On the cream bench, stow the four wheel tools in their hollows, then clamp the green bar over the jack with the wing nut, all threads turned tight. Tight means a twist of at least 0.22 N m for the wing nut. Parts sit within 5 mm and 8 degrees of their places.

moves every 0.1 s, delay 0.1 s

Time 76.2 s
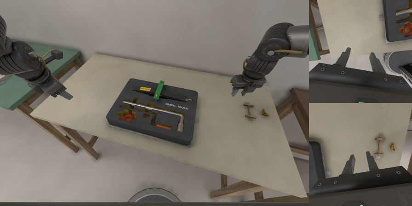C551 R611617364516597517599485498034e632526305 L412594349494593537574529439058e367512294 E500550

R562514488490495505500
R558517489492495506500e515519489
R555522489493495507500
R547525491495496506500
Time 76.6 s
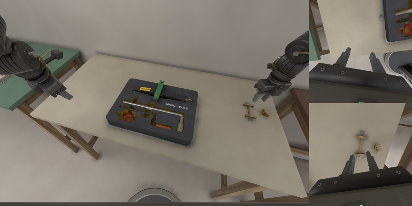C551 R636624359506600504600494507034e639534300 L412594349494593537574529439058e367512294 E500550

R537525494497496504500e503523501
R523523496499497502500
R512519498500499501500
R505513499500500500500e499512502
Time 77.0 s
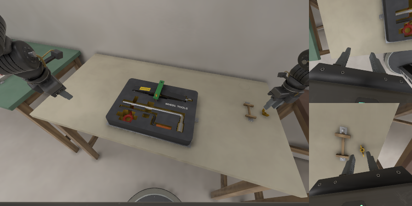C551 R650634356500600500599500512034e639542300 L412594349494593537574529439058e366512294 E500550

R501507500e501509501
R500503500e502506499
R500501500
hold
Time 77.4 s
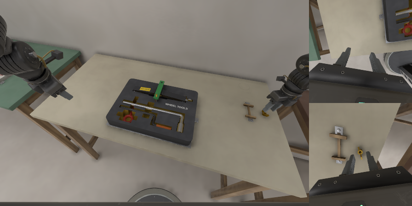C551 R651637356500600500599500512034e639545300 L412594349494593537574529439058e367512294 E500550

hold
hold
R500501500500500500496
R500503500
R500505500
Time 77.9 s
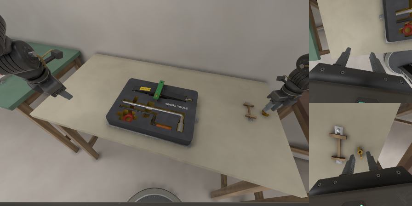C551 R651637356500600500599500512030e639545301 L412594349494593537574529439058e367512294 E500550

R499506500
R499509500500499500500
R499511500
R499513500
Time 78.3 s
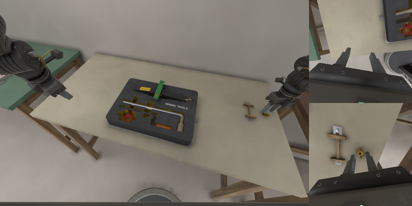C551 R651640357500600500599500513030e639547301 L412594349494593537574529439058e367512294 E500550

R500513499
R500510500
R500506500
hold
